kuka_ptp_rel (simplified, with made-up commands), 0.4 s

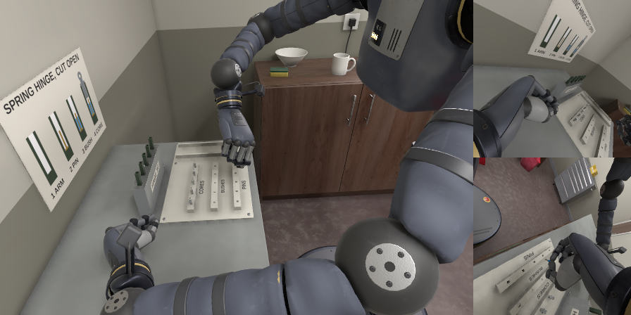R joints 58 40 -83 109 83 -50 -62, 417 -26 66, 28 13 -95, -45 89 -1, 0, tips 18 38 106, 19 52 108, 7 44 67, -10 42 60, -21 40 54. L joints 44 30 -51 46 135 -63 -26, 592 139 68, -37 -86 -34, -92 40 0, 0, tips 13 -40 123, 21 -49 125, 4 -49 125, -12 -51 122, -28 -53 110. Torso joints 789. Base. Camera 436 547 499, -4 -81 -58, -100 7 -3

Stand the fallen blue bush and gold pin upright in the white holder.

R: PTP_REL {A1 -6.84, A2 4.50, A3 0.92, A4 8.54, A5 -25.06, A6 9.47, A7 15.03}
L: PTP_REL {A1 0.02, A2 -0.03, A3 0.00, A4 -0.08, A5 0.00, A6 -0.04, A7 -0.03}
